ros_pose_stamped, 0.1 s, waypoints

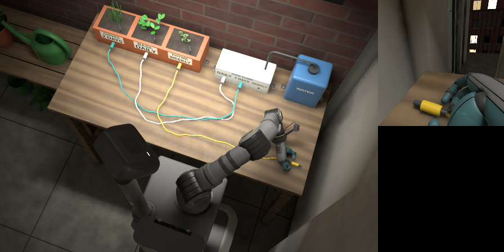R 338 -328 851, -6 -73 -68, -100 8 0, 17, tips 14 18 90, 14 60 91, 5 36 62. Base. Camera -299 -131 2570, 35 14 -93, 34 -94 -1
pose: {position: {x: 0.3378, y: -0.3279, z: 0.8514}, orientation: {x: 0.623, y: -0.673, z: 0.270, w: 0.293}}
gripper: {position: 0.0174}
thumb: {thumb_x: 0.0139, thumb_y: 0.0182, thumb_z: 0.0904}
index: {index_x: 0.0138, index_y: 0.0603, index_z: 0.0915}
middle: {middle_x: 0.0047, middle_y: 0.0362, middle_z: 0.0620}
base: {forward: 0.0000, left: 0.0000, turn_left: 0.000}

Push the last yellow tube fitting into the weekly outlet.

pose: {position: {x: 0.3380, y: -0.3281, z: 0.8516}, orientation: {x: 0.623, y: -0.673, z: 0.270, w: 0.292}}
gripper: {position: 0.0182}
thumb: {thumb_x: 0.0141, thumb_y: 0.0177, thumb_z: 0.0907}
index: {index_x: 0.0136, index_y: 0.0602, index_z: 0.0915}
middle: {middle_x: 0.0057, middle_y: 0.0372, middle_z: 0.0630}
base: {forward: 0.0002, left: -0.0009, turn_left: 0.000}
